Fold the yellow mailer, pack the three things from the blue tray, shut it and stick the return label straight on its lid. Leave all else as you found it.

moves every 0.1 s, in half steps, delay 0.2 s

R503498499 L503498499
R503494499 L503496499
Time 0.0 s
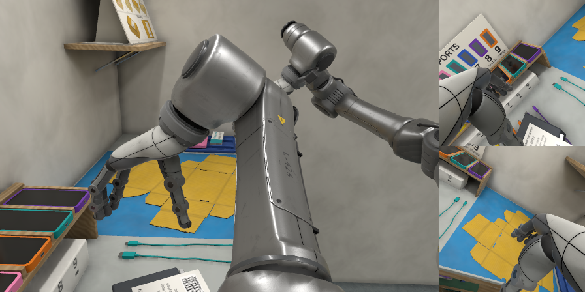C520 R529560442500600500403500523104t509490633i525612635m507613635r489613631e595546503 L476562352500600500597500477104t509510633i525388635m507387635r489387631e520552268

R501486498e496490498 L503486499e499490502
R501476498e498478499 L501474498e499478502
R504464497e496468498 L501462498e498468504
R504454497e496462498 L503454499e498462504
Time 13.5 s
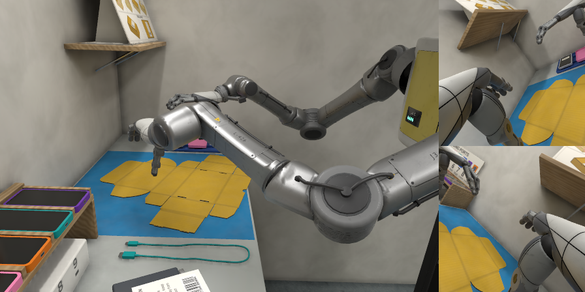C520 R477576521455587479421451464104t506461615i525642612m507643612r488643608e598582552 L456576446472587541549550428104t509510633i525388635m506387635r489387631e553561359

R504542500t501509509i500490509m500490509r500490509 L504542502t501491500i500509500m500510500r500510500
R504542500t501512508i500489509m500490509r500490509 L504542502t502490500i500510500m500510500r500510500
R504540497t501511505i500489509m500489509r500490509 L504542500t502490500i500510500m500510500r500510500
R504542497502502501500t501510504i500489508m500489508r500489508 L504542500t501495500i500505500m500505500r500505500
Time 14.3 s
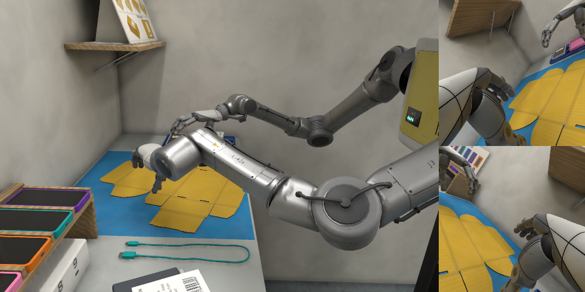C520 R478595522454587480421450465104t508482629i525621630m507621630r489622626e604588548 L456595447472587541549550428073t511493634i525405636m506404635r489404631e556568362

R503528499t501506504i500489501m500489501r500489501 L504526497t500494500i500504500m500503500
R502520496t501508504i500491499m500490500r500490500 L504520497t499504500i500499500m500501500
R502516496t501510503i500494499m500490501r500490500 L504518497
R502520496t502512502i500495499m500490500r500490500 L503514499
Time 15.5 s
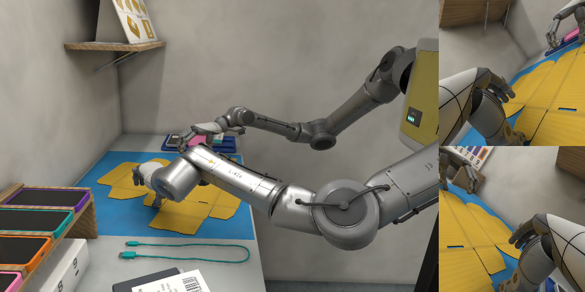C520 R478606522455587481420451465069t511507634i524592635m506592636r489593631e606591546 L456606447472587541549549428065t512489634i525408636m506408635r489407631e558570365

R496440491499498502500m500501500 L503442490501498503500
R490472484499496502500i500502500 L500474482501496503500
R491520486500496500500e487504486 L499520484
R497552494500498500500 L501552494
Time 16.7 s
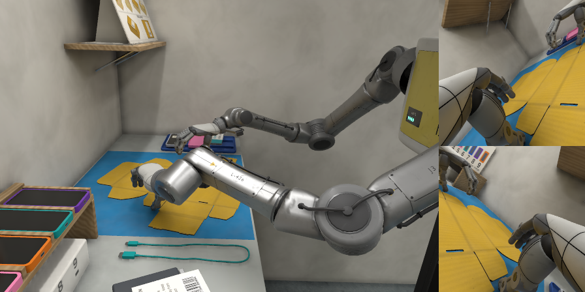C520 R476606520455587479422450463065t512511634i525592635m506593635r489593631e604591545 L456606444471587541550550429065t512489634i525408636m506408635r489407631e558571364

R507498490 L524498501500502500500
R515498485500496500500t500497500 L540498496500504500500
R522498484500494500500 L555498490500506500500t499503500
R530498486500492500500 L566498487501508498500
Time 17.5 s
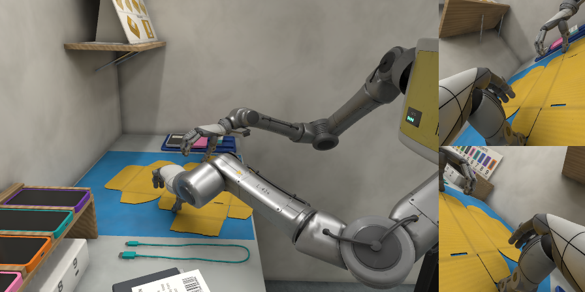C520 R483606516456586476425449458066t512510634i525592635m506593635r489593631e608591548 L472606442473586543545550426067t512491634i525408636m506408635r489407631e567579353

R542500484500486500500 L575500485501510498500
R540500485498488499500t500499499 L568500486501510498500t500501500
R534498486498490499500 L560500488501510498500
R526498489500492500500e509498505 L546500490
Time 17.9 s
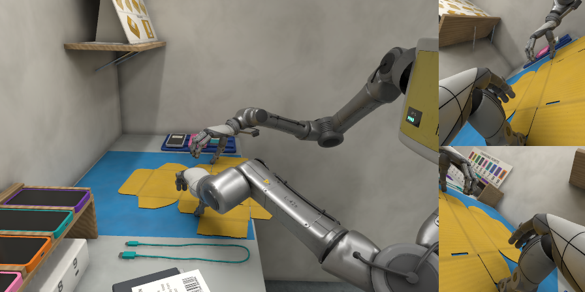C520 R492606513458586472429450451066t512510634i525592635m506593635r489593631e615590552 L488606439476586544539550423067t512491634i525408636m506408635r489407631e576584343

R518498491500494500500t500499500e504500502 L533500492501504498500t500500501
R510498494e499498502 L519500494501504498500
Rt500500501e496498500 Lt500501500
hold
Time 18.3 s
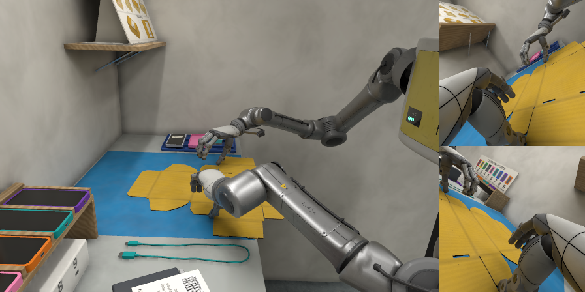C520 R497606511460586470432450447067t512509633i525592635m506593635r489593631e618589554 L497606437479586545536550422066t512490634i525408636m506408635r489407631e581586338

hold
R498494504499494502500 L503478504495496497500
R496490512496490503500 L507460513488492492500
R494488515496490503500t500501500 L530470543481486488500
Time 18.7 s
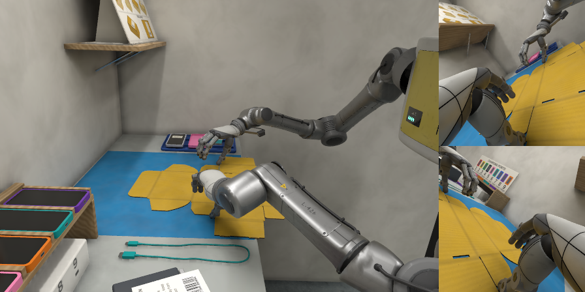C520 R497606511460586469432450447067t512509634i525592635m506593635r489593631e619589554 L497606437480587545537549421066t512490634i525408636m506408635r489407631e581586337

R495488513498490504500 L557490572476482485500t500499500
R496488512498490504500 L578500597473480483500
R495490509496490503500 L591504611473480483500
R493494505496492503500 L591506611473480483500e482510612
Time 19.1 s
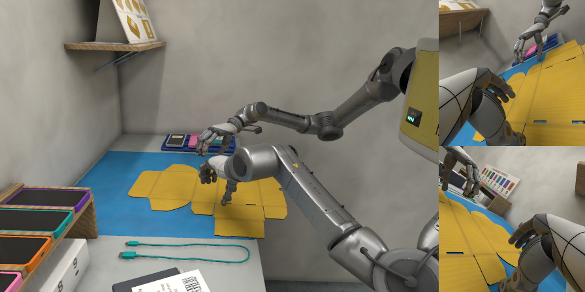C520 R496604514461585464437447443066t512509634i525592635m506593635r489593631e616585558 L505602447485594529549533420067t512491634i525408636m506408635r489407631e579588346

R495498502496492503500 L583506601473482482500e457476591
R496500500496492503500 L561510574475482483500e445456566
R494498499496492503500 L537512546478484486500e451454551
R494498499496494503500 L520516522487492491500e468470526
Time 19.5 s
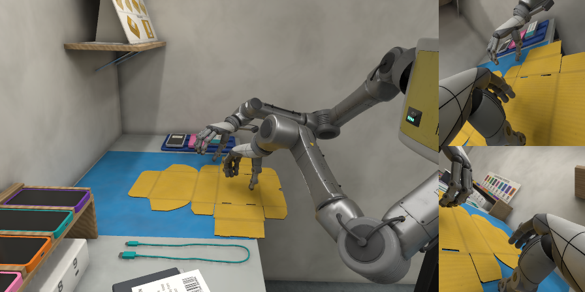C520 R494604515461583459442444440066t512510634i525592635m506593635r489593631e613584558 L524604469495600508564510424066t512490634i525408636m506408635r489407631e574590368

R496498500498494504500 L509520505495498497500e486486502
R496500498498492504500 L504526497e501500494
R496500498496492503500 L502528496501500503500e509508496
R496502498495494504500 L505520498502500513500
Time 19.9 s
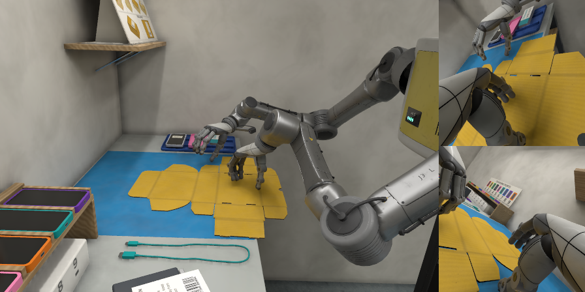C520 R493604515462581456447441439066t512510634i525592635m506593635r489593631e611584557 L527608473500600499569500427066t512490634i525408636m506408635r489407631e568583374

R496504498496494503500 L508508497502500526500
L511508497501500532500
R500500496 L510508498500500530500
R499500484 L505508498502500519500
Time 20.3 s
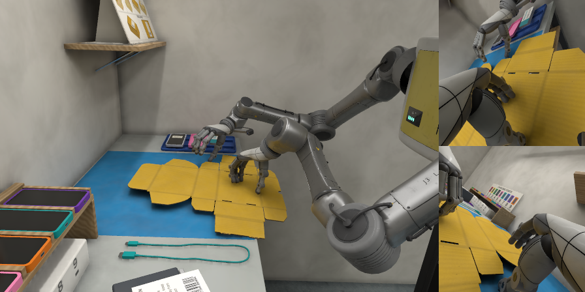C520 R492605515462579451451438438066t512510634i525592635m506593635r489593631e608584555 L528611473487599500568510427066t512491634i525408635m506408635r489407631e570586372

R499500472
R499498468
R500498469499500502500 L499506497501500498500m500499501
R501496476 L499506497500500491500
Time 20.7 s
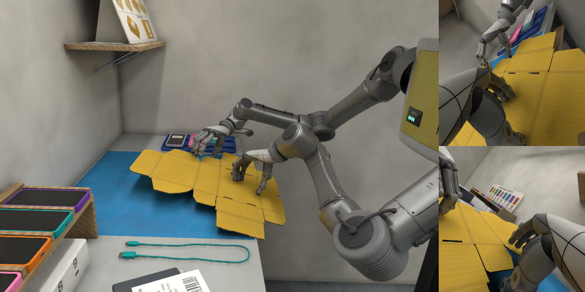C520 R491605511463579451451439438066t512510634i525592635m506593635r489593631e607585554 L528611473475597501567518427066t512491634i525408636m506408635r489407631e573589371

R501496485 L496506498499500484500
R501492489 L495506497499500479500m501498501
R503490490 L495506497499500475500
R505484491t501503500 L495506497499500475500t500498500
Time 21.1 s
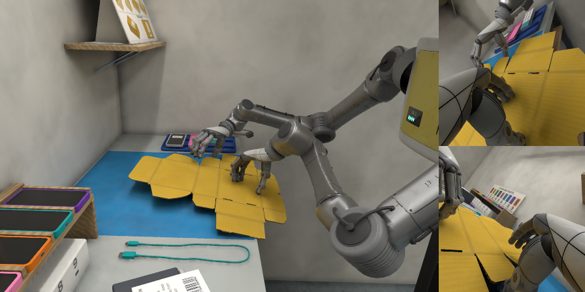C520 R491605507462578451452438438069t511507634i525592635m506593635r489593631e607586553 L528611473483599500568512427067t512491634i525408636m506409635r489407631e572588371

R506476488 L495506497499502479500
R504472479t500503500 Lm501497501
R501472467
R500472457
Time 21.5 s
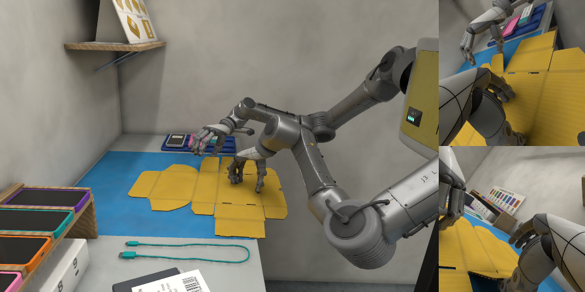C520 R492601505462578451452438438067t512509634i525592635m506593635r489593631e607585554 L527610473499600500569500427066t512490634i525408635m506409635r489407631e569585373

R500478453
R500488448
R499498445 Lm501496501
R498512447
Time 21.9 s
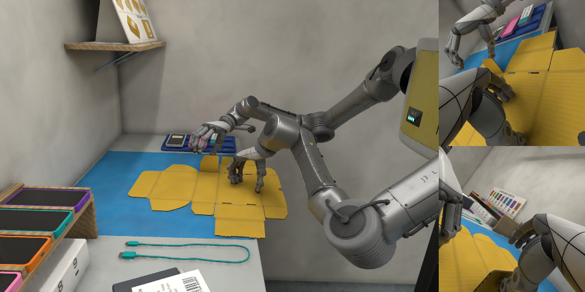C520 R491596496462579451452438438067t512509634i525592635m506593635r489593631e606585553 L527611473499600500569501427066t512490634i525408636m507409635r489407631e569585373

R500524453
R501528464t500503500
R500526478
R501516489t500501500
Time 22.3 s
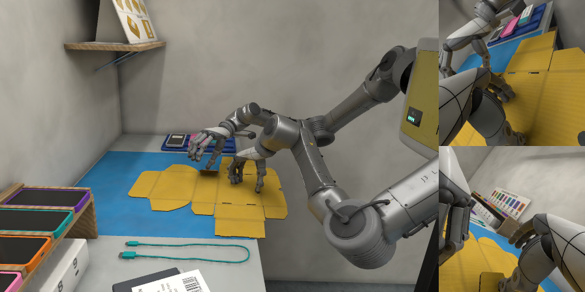C520 R491600486462579451452438438066t512510634i525592635m506593635r489593631e604588548 L527611473499600500569501427066t512490634i525408636m507408635r489407631e569585373

Lm500496501
R501500498t500499500
Lm500495501
Rt500498500
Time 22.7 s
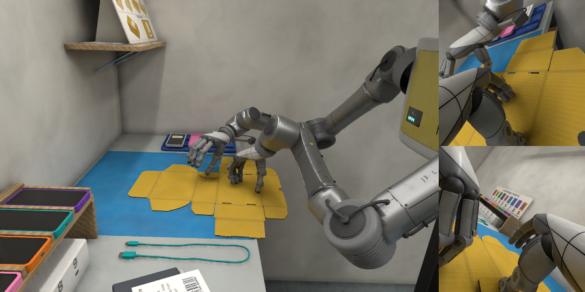C520 R491603484462578451452438438064t512512634i525592635m506593635r489593631e604590546 L527611473499600500569501427066t512490634i525408636m507408635r489407631e569585373

hold
R500500500t500498500
Rt500498500
Rt500497500
hold
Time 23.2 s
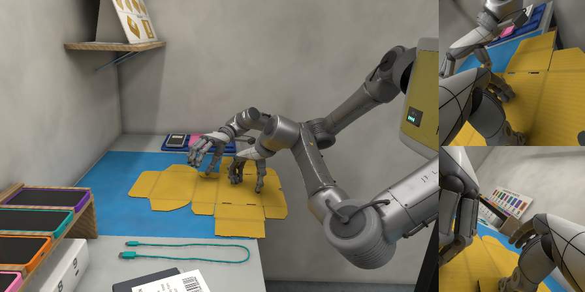C520 R491603484462578451452438438065t512511634i525592635m506593635r489593631e604590546 L527611473499600500568501427066t512490634i525408636m507408635r489407631e569585373

R501500498
Lt500500499
R503474506t500497500 Lt500500499i501501500
R510426521 Lt500501500i501501499m500494500
R520410544t500498500 L503506499499500497500t500500501m500494501
R534434569t500501500 Lt500500501m500494501
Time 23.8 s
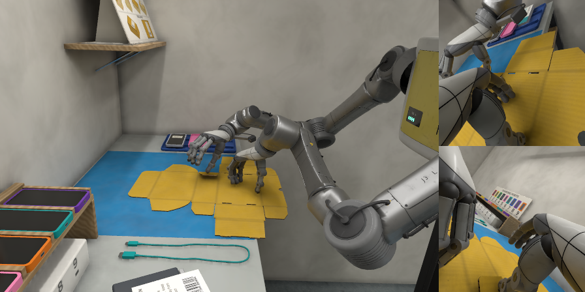C520 R491599485462578451452438438067t512509634i525592635m506593635r489593631e604589547 L527611473499600500568501427066t512490633i525408635m507409635r489407631e569585373

R554466582 Li499499501
R583490584 Lt500501500
R601502575
R610508562
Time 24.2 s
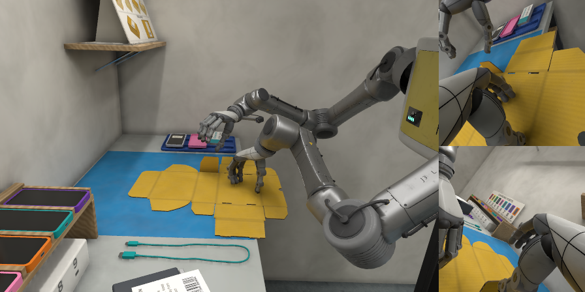C520 R500587501461578451452438438067t512509634i525592635m506593635r489593631e611583558 L527611473500600500568500427066t512490634i525408635m506407635r489407631e569584373

R615516544 Lm501496501
R621526531 Lm501497501
R615542517
R600562502
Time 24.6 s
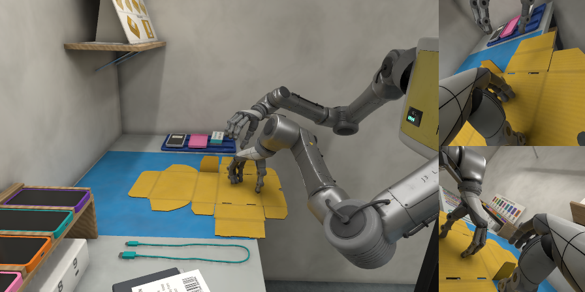C520 R524589513461578451452438438067t512509634i525592635m506593635r489593631e635581566 L527611473499600500569501427067t512490634i525408636m506406635r489407631e569585373

R572584492 Lm501498501
R542604488501498498500 Lt500501500
R519590481
R506544467 Li501500499m501499501
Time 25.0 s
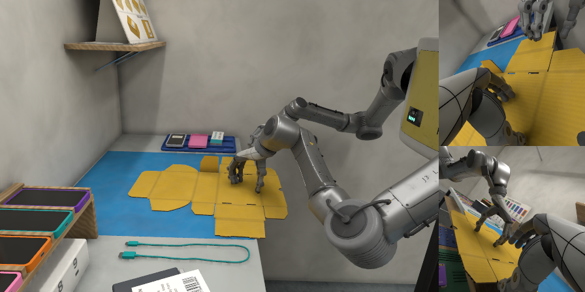C520 R543604514461578451452438438067t512509634i525592635m506593635r489593631e657584562 L527610473499600500569501427067t512490634i525408636m506406635r489407631e569585373

R501502464
R501478471
R501468480
R502464488 Li499500500m500499501
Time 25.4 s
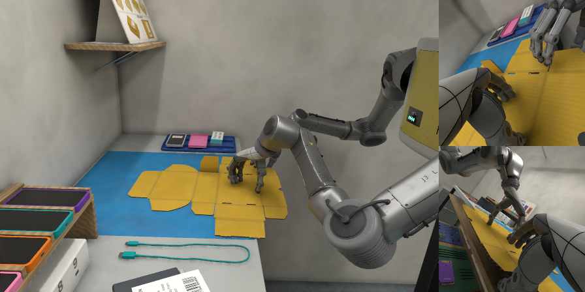C520 R544612508462579451452438438067t512509634i525592635m506593635r489593631e659589556 L527611473499600500569501427067t512491634i525408635m507407635r489407631e569585373

R502460488 Li499500501
R500458482t500502500
R499460475
R500464466t500503500
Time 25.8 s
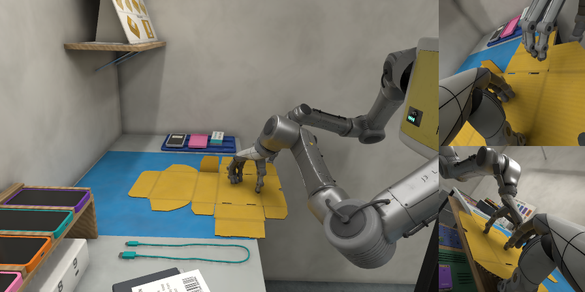C520 R544604505462579451452439438068t512508634i525592635m506593635r489593631e659587559 L527611474499600500569501427068t512491634i525407635m506407635r489407631e569585373

R501472460 Lm501499501
R501478455
R498484452 Lt500499500
R499492445t500503500 Lm500500501
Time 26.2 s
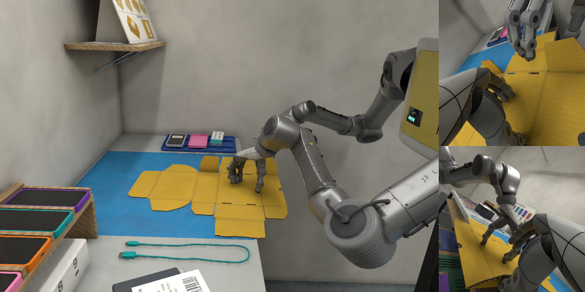C520 R543598498462579452452439438067t512509634i525592635m506593635r489593631e656587560 L527610474499600500569501427068t512491634i525407636m506407635r489407631e569585373

R499504445
R500518448 Li500501499
R500528457
R500534470
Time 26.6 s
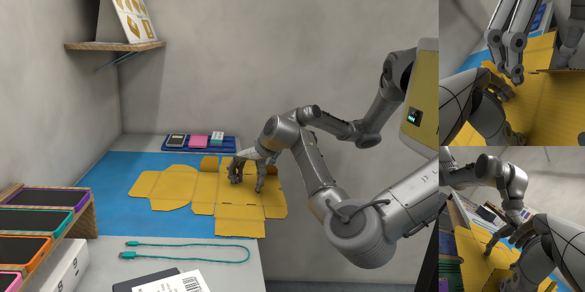C520 R543598487462579451452439437066t512509634i525592635m506593635r489593631e653591555 L527610474499600500569501427067t512491634i525408636m506407635r489407631e569585373

R501528485 Li500499501
hold
R502502496 Lt500499501m501501501
Rt500499500
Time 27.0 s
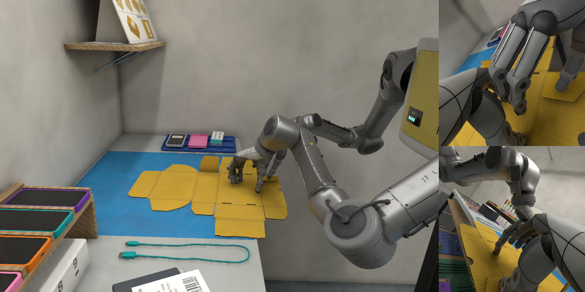C520 R543604482462579451452438438064t512512634i525592635m506593635r489593631e653595550 L527610473499600500569501427067t512491634i525408635m506407635r489407631e569585373

hold
Rt500498500 L502490488t500496500i500501500m500501500
L500460473502502501500t500491499i500504499m500503499
R496494487507508495500t499497501e490524468 L493444458509508505500t501487499i500507500m500504499
R487482464520522483500e465556421 L486456445518518509500t499504500i500499500m500499500
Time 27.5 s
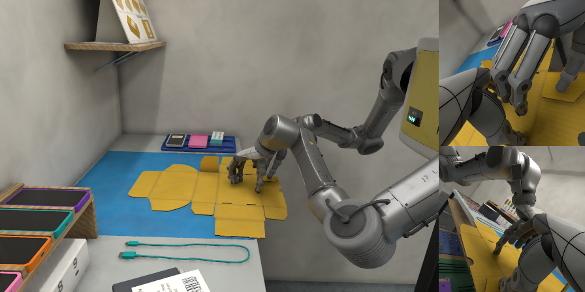C520 R543604482462579451452438438064t512512634i525592635m506593635r489593631e653596550 L527610473500600500569500427066t512489635i525408636m507407636r489407631e569584373

R474476450530530473500t500498500e424564400 L474472433525522513500t499508500e511494400
R461480450535532464500 L458480420527524517500e518488388
R448496462536530460500 L445484415527526517500e521480387
R436516485534532457500t500501500 L436488415530528516500
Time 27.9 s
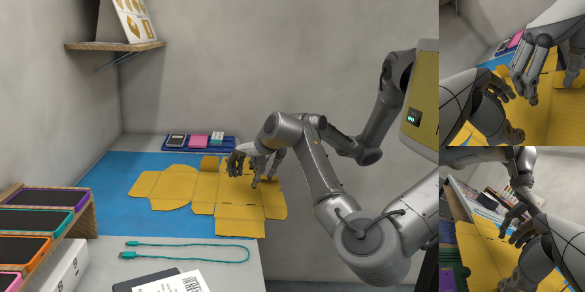C520 R540602476467588466438453438067t512509635i525592635m506593635r489593631e645605537 L524601462493599512560513421062t512487634i525410636m507408635r489407631e569583357

R439528500529532461500 L431492419530528516500
R461532502521524473500 L432494427530528516500
R480530503514516482500 L428498438530522516500
R495526506 L418510450529512513500e478450477
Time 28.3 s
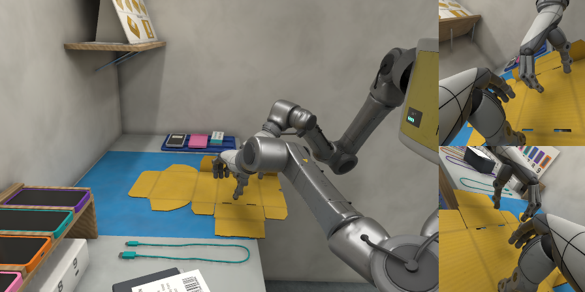C520 R528606473492599493415490448067t512509634i525592635m506593635r489593631e616606525 L510598446486593534540537416066t512490634i525408636m507408635r489407631e572576334

R503518508503502504500 L419522465526502511500e486494513
R506508505502500519500 L447530484519500507500e500528530
R510508503501500528500 L476532494512500504500e507536531
R512508502501500532500 L491520500
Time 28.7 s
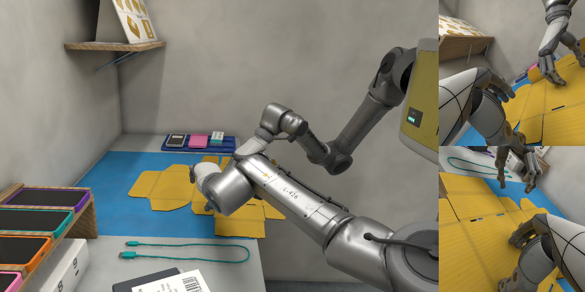C520 R526611474499600500411499454066t512510634i525592635m507593635r489593631e613606523 L493600436482582554526557422066t512490634i525408636m507408635r489407631e569566327

R510508503501500528500m500499500 L499504506
R506508501501498516500 L502500519
L503500529
R501508503499500502500 L501500532
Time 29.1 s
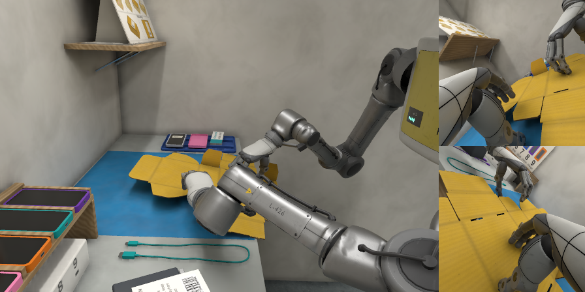C520 R527610474478598501413481454066t512510634i525592635m507593635r489593631e624609523 L489605435481579559525562425066t512490634i525408636m507408635r489407631e570571331

R499508502499500497500m500499501 L503498529
R496508503498500490500 L502496522
R495508502499500484500 L502496513
R494508503499500477500 L502494505
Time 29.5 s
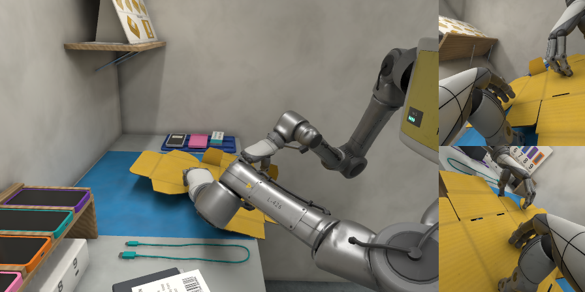C520 R527610474476597501414479454066t512510634i525592635m507592635r489593631e626609523 L490605441481579558525561425066t512490634i525408636m507408635r489407631e568571335

R494510503498500474500t500500499 L502488505
R495510502499500477500 L505482507
R498510504500500482500m500501500 L508476511
R501508503 L506470523
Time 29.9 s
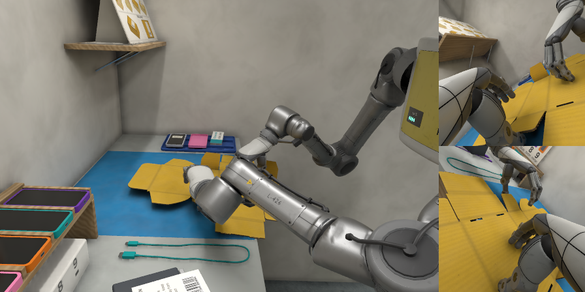C520 R526611474492600500411492454066t512509634i525592635m507591635r489593631e616607523 L490603443481579558525562425067t512491634i525408636m507408635r489407631e567570335

Rt500501501m499501501 L506470537t500498500e479480514
L505476543e478484520
L505482547e481492528
L505492552e483502536
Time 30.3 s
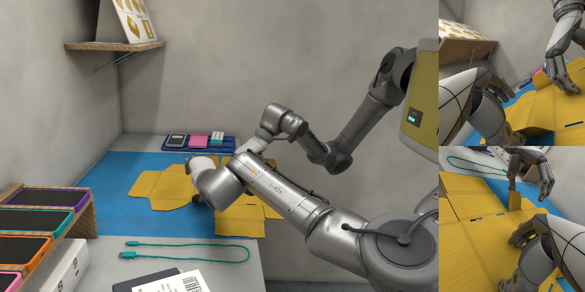C520 R525611474499600500411499454066t512509633i525592635m507592635r489593631e613606523 L491598448481579558525561425067t512492634i525408636m507408635r489407631e564567336

L504502554t500498500e488510541
L505516552e493516544
L504526545e497516541
L504528531t500497500e500514531
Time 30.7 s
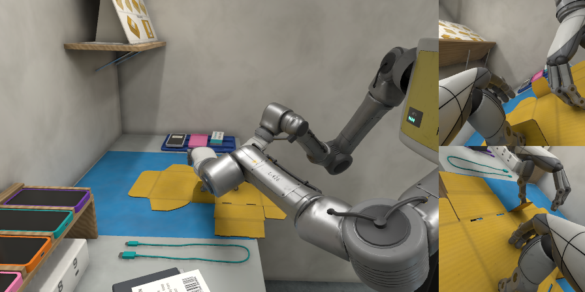C520 R526611474499600500411499454066t512510634i525592635m507592635r489593631e612606523 L491597458481579558525561425067t512491634i525408636m507408635r489407631e561567343

L502524517
L502514505
L502504501
hold
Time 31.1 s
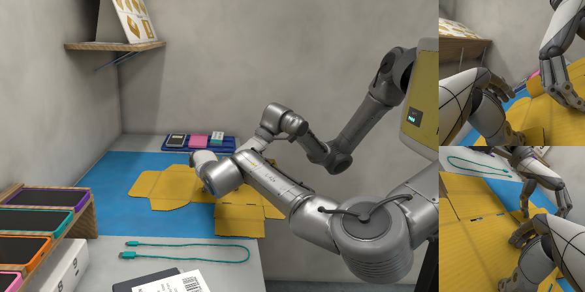C520 R526611474499600500411499454066t512510634i525592635m507592635r489593631e612606523 L492602466481579558525561425065t512489634i525408636m507408635r489407631e561570349

Lt500501500
hold
Lt500502500
L501500503
Rt500499500m499501500 Lt500502500
Lt500502500
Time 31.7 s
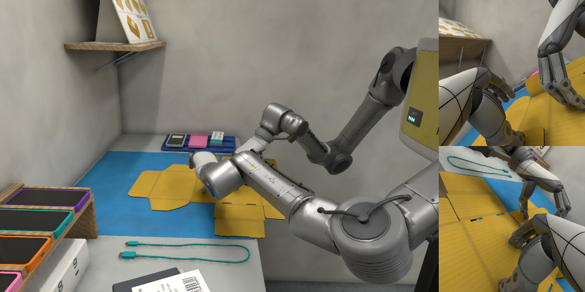C520 R526611474499600500411499454066t512510634i525592635m507592635r489593631e612606523 L491603466481579558525561425064t512488634i525408636m507408635r489407631e561570349

Lt500502500
Rt500499501m499501501
L502496501t500503500
L506460489
Rm500501501 L509414473
Rt499497499 L520414445
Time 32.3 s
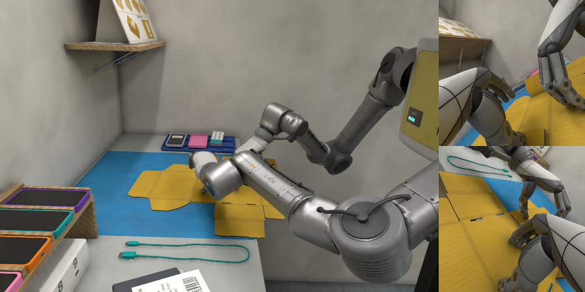C520 R526611474499600500411500454066t512510634i525592635m506592635r489593631e612606523 L491603466481579558525561425066t512490634i525408636m507408635r489407631e561570350

Rt500502499i500498500m500499500 L533444423t500499500
Rt500507499i500495500m500498499 L556476410
Rt500506500i500497500m500498500 L580496406
Rt500505500i500499500m500499500 L599504418t500499500
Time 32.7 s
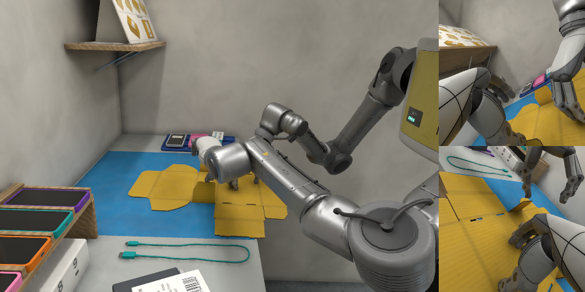C520 R525611474499600500411499454066t512510634i525591635m506592635r489593631e612606523 L495588455480579558525561425068t512492634i525408636m507408635r489407631e563566337

Rt500503500 L608510439
Ri500500501 L615518456
Rt500502500 L619530467
Rt500501500 L611548477
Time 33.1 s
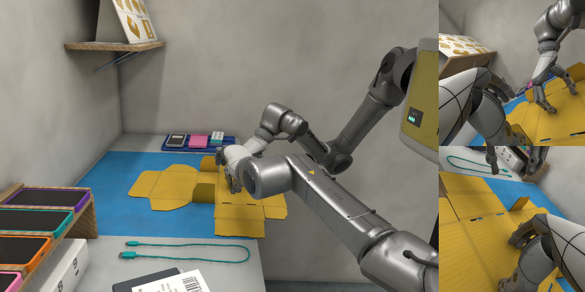C520 R526611474499600500411499455064t512510634i525591635m506591635r489593631e612606523 L514588437480579558525562425067t512491634i525408636m507408635r489407631e580570318

Rm500501500 L595568486
Ri500501499 L564592499
L534608513
L516578526
